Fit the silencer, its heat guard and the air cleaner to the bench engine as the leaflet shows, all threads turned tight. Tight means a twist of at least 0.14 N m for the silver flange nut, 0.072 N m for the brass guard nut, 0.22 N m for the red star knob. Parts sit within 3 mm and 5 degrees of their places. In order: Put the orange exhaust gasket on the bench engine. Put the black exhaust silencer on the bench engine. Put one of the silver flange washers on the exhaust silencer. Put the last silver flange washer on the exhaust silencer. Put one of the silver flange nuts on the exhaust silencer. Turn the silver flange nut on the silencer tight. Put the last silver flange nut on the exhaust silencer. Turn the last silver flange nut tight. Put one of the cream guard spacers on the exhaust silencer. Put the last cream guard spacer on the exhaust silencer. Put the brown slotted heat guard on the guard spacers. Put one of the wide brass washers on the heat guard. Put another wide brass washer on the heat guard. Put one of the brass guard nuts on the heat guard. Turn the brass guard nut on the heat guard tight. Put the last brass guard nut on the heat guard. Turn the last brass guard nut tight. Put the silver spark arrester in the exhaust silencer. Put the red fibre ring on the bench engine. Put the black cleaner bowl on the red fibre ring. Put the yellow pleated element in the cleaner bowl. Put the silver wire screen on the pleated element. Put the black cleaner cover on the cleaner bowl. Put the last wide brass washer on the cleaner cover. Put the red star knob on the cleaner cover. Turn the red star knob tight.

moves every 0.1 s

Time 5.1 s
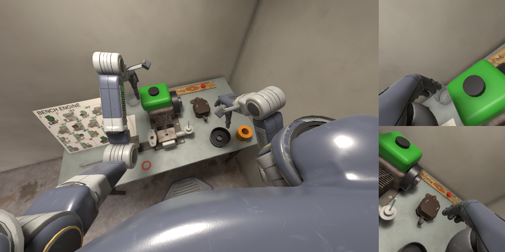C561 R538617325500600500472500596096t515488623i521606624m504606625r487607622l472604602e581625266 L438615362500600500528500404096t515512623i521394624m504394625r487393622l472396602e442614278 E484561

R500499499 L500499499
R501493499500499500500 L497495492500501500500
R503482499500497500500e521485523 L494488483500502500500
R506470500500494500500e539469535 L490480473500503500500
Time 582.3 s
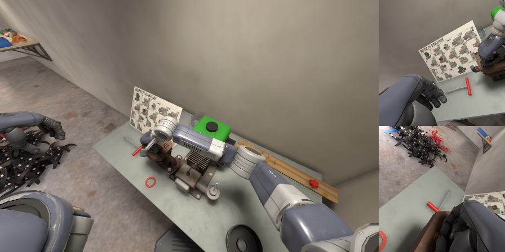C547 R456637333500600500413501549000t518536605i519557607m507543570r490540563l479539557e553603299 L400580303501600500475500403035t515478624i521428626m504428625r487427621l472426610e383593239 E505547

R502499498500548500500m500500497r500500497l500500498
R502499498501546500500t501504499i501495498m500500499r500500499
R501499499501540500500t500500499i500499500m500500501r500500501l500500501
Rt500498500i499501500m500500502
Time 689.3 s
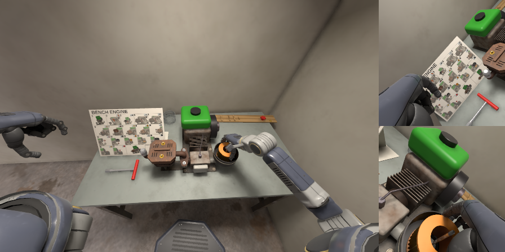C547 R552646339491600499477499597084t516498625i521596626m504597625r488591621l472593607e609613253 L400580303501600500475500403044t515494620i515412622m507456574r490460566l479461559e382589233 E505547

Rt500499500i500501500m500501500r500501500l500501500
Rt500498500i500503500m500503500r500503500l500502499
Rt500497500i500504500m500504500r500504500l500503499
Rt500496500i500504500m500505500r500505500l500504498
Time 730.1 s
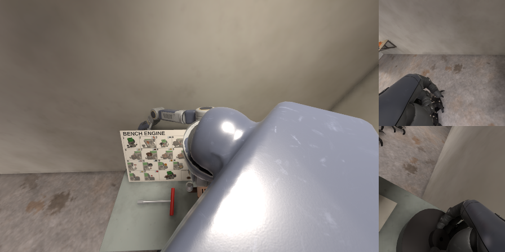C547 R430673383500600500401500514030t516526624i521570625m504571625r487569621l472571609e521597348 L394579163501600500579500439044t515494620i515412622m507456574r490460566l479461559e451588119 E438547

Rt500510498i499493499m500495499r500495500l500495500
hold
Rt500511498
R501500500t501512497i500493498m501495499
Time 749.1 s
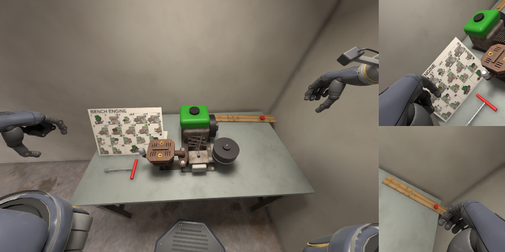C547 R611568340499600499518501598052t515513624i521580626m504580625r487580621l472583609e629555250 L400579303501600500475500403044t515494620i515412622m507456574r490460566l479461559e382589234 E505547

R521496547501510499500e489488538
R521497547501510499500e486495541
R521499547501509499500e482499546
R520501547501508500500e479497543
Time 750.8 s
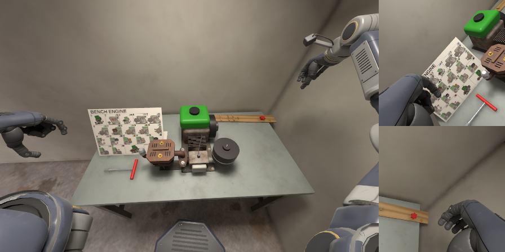C547 R629572380500600500542500591052t515513624i521581626m504579625r487580621l472583609e613551284 L400579303501600500475500403044t515494620i515412622m507456574r490460566l479461559e382589233 E505547

Rt500481500i495520499m501469471r501469479l504473493
Rt500478499i495521498m502469458r503462456l507457472
Rt500484498m501483464r503475452l505465457
Rm501494478r502491467l503483461
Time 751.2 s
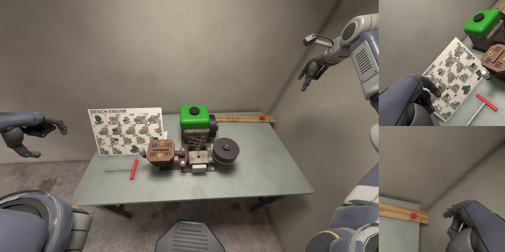C547 R629572380500600500542500591069t515490624i516604624m505544584r490541581l479540584e613551284 L400579303501600500475500403044t515494620i515412622m507456574r490460566l479461559e382589233 E505547

Rl500498477
Rm501499496r500500496
Rl500501497
Rm500500499l501500498
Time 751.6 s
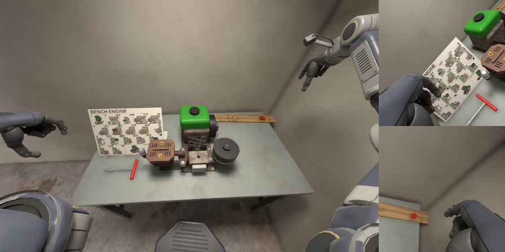C547 R629572380500600500542500591072t515488623i516606624m506543574r490540567l478539561e613551284 L400579303501600500475500403044t515494620i515412622m507456574r490460566l479461559e382589233 E505547

Rl501500499
R500499499e497506505
Re496511507
Re496511506
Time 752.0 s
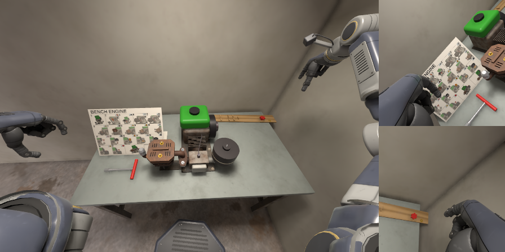C547 R628572380500600500542500591072t515488623i516606624m506543574r490540566l479539560e612553285 L400579303501600500475500403044t515494620i515412622m507456574r490460566l479461559e382589233 E505547

hold
hold
hold
B501498500
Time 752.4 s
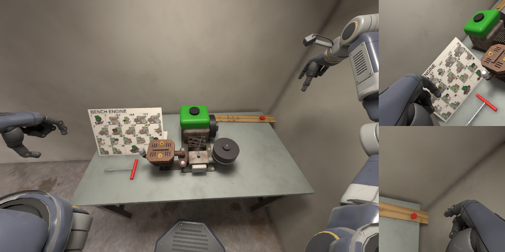C547 R628572380500600500542500591072t515488623i516606624m506543574r490540566l479539560e612555286 L400579303501600500475500403044t515494620i515412622m507456574r490460566l479461559e382589233 E505547

B505492502
B511482506
B518472509
B523463511
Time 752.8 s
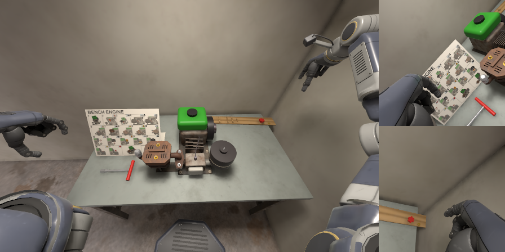C547 R629572381500600500542500591072t515488623i516606624m506543574r490540566l479539560e613555287 L401580304501600500475500403044t515494620i515412622m507456574r490460566l479461559e384589235 E505547

B528455513
B531450515
B533448516
B533447517
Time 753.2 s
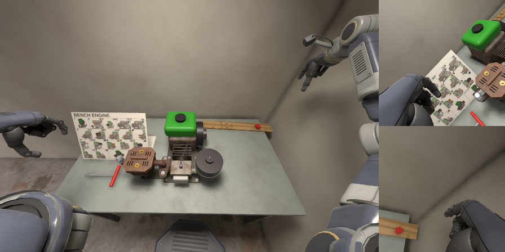C547 R628573381500600500542501591072t515488623i516606624m506543574r490540566l479539560e611555286 L400579303500600500475500403044t515494620i515412622m507456574r490460566l479461559e381589233 E505547

B532449516
B529453515
B526458513
B522465511
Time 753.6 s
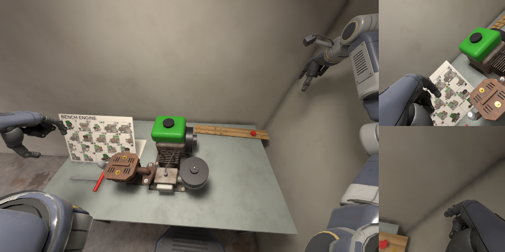C547 R628573380500600499542501591072t515488623i516606624m506543574r490540566l479539560e611554286 L400579303500600499475500403044t515494620i515412622m507456574r490460566l479461559e381589233 E505547

B516474508
B509484504
hold
hold
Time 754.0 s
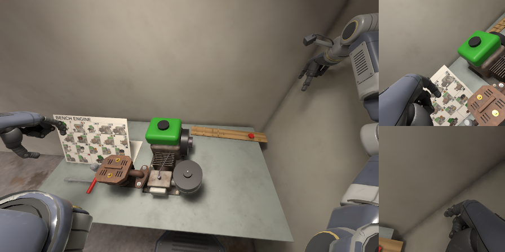C547 R628573380500600500542501591072t515488623i516606624m506543574r490540566l479539560e611554285 L399579302500600499475500403044t515494620i515412622m507456574r490460566l479461559e381589232 E505547

hold
hold
hold
hold
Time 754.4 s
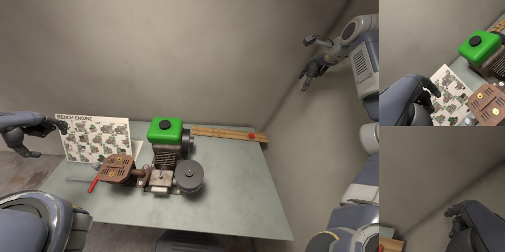C547 R629572380500600500542500591072t515488623i516606624m506543574r490540566l479539560e612554286 L400579303501600500475500403044t515494620i515412622m507456574r490460566l479461559e382589233 E505547

hold
hold
hold
hold
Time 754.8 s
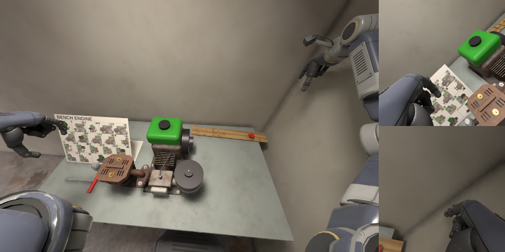C547 R629572380500600500542500591072t515488623i516606624m506543574r490540566l479539560e612555286 L400579303501600500475500403044t515494620i515412622m507456574r490460566l479461559e382589233 E505547

hold
hold
hold
R500502499 L500502499
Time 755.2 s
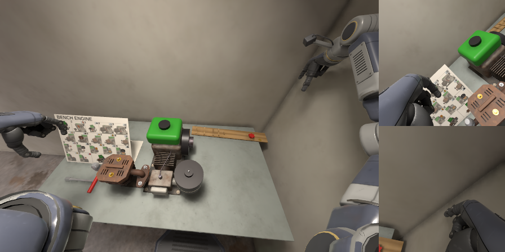C547 R628573380500600500542500591072t515488623i516606624m506543574r490540566l479539560e611554286 L400579303501600500475500403044t515494620i515412622m507456574r490460566l479461559e382589233 E505547

R500509498e499509501 L500509499e500509501
R500517498e499518501 L500518499e500518501
R500523499e500523501 L500523499e500523500
R500524499e500523500 L500524499e501524500
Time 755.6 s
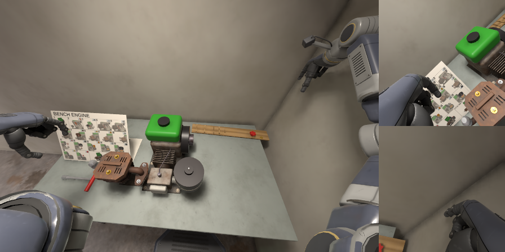C547 R628574380500600500542500591072t515488623i516606624m506543574r490540566l479539560e612554286 L400581303501600500475500403044t515494620i515412622m507456574r490460566l479461559e382588233 E505547

R500522499e500522500 L500522498e501523501
R500517498e499518501 L500517498e499517501
R500509498e497512502 L500509499e497509502
L500502499
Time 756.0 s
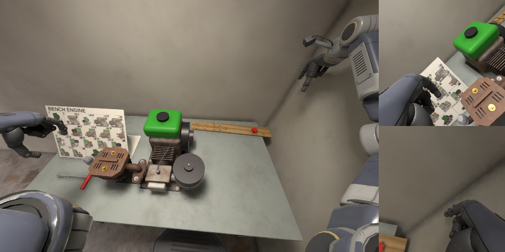C547 R629573380500600499542501591072t515488623i516606624m506543574r490540566l479539560e612555286 L400580303501600500475500403044t515494620i515412622m507456574r490460566l479461559e382589233 E505547

hold
hold
hold
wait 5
R500501499t500503501i499498501
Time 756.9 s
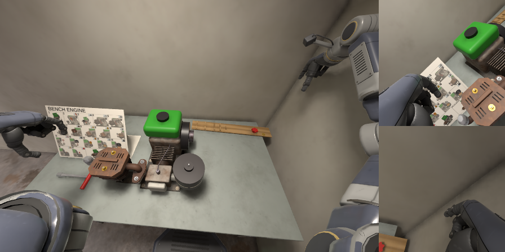C547 R629572380500600500542500591072t515488623i516606624m506543574r490540566l479539560e612555286 L400579303501600500475500403044t515494620i515412622m507456574r490460566l479461559e382589233 E505547

R500509499t500513502i499485502
R500520499t500516501i500484500
R501530499t500512499i500488500
R501536499t500508495i500490489
